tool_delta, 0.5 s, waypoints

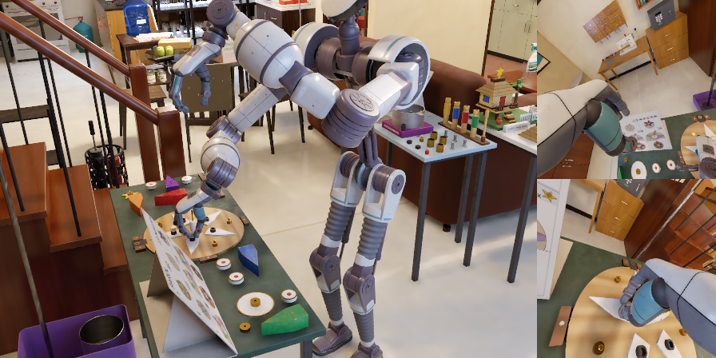R -300 967 1597, 0 100 -2, -100 0 8, 9, tips 24 43 153, 30 65 152, 5 79 156. L -227 449 1439, 0 100 1, 77 -1 64, 50, tips 22 -23 153, 30 -93 155, 6 -93 154. Camera 1819, -1 43 90, 100 3 0

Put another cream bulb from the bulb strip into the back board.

R441504451501499467530t498486501i499522503m500509499 L502501499500500500501t500501501i500499500m500500501
